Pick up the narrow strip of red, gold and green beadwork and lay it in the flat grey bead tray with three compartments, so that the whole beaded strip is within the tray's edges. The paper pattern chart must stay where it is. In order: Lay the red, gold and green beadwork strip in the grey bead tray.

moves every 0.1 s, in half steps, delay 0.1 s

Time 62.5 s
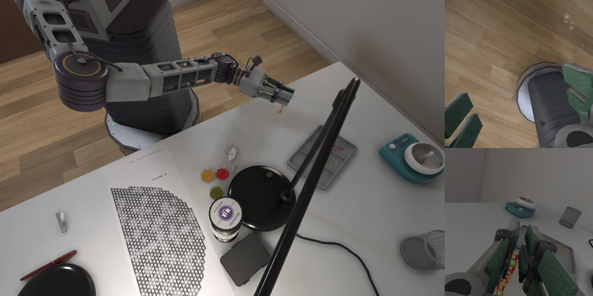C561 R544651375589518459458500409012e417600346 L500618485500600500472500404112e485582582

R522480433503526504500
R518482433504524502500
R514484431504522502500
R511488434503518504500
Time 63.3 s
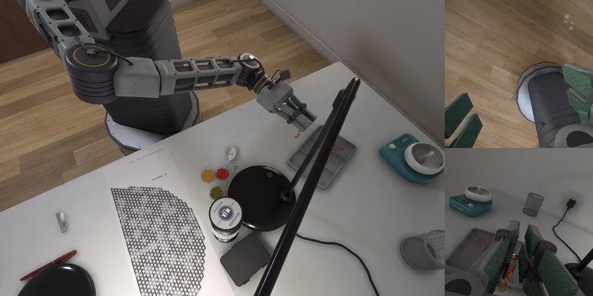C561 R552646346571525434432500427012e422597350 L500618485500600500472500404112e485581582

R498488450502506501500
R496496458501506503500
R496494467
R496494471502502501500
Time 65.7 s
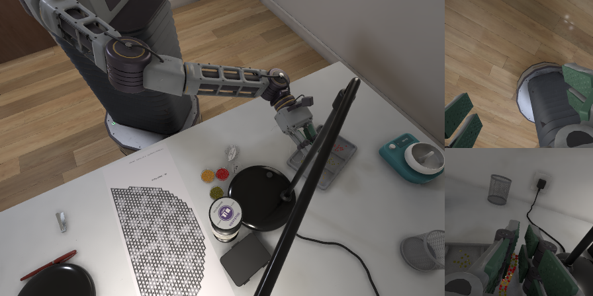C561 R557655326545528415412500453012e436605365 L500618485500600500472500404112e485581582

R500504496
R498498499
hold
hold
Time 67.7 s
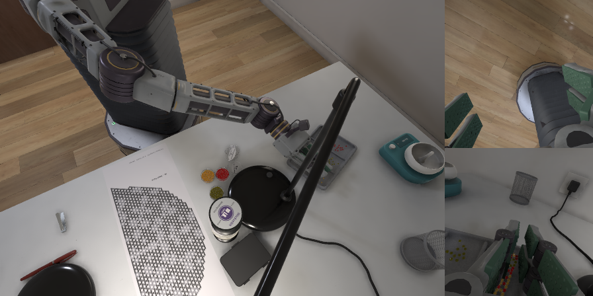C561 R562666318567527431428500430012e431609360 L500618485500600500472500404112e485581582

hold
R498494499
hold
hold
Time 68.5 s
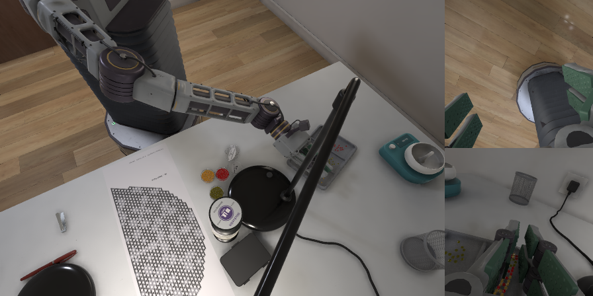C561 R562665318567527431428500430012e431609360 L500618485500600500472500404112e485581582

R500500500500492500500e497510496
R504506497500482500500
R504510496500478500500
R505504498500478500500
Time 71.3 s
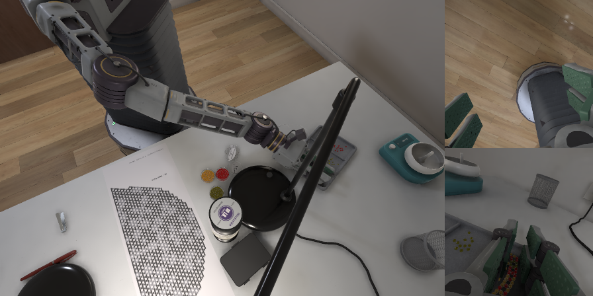C561 R565669317581527447445500416016e427611357 L500618485500600500472500404112e485582582

R493472505499502502509
R489456513501504503500
R484446523503506504514
R477438533503506504500
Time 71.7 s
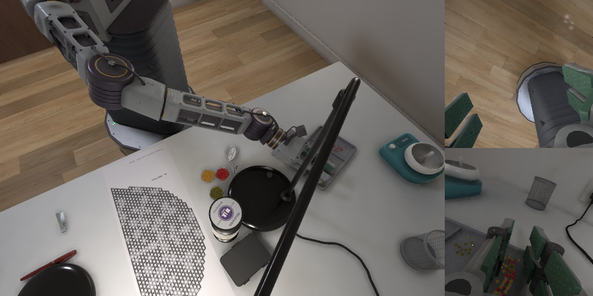C561 R563665318580528446444500417026e425607354 L500618485500600500471500404112e485582581

R472436542503506504510
R469434545504508504500
R468436547504510506510e488462487
R471444541504508506500e493464492
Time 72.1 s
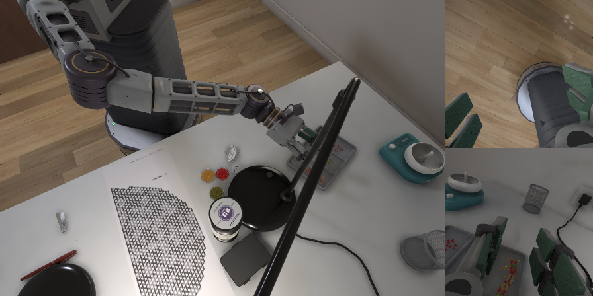C561 R558652326576532443440500420044e419599348 L500618485500600500472500404112e485582582

R474452538504506504510
R478462531503506504500
R482468527503506504510
R486474520
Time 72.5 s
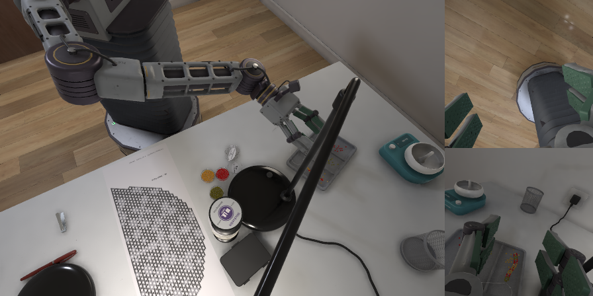C561 R552642334572536441436500423061e416593346 L500618485500600500472500404112e485582582

R488480514502504501500
R494490508
hold
hold
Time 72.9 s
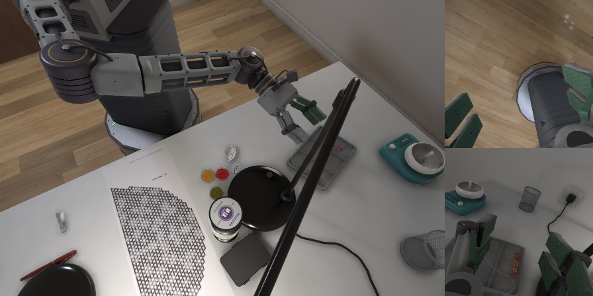C561 R550638337570538439434500425070e416591345 L500618485500600500472500404112e485582582

hold
hold
hold
hold
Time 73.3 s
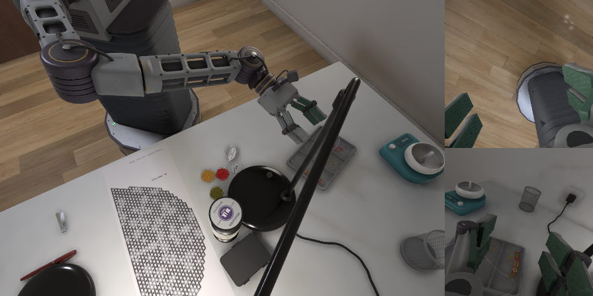C561 R550638337570538439434500425070e416591345 L500618485500600500472500404112e485582582

hold
hold
hold
hold
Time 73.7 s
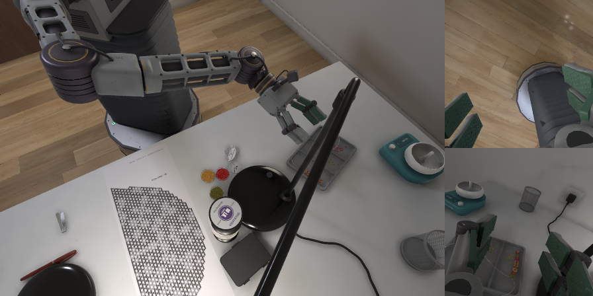C561 R550638337570538439434500425070e416592345 L500618485500600500472500404112e485582582

hold
hold
hold
hold
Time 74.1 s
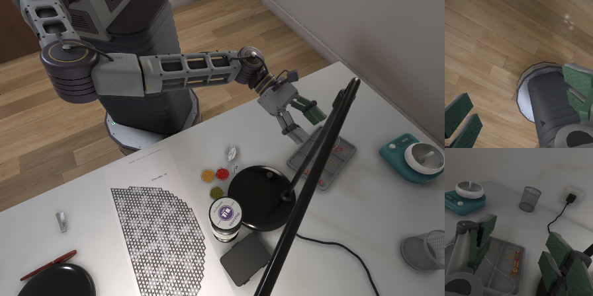C561 R550638337570538439434500425070e416592345 L500618485500600500472500404112e485582582

done
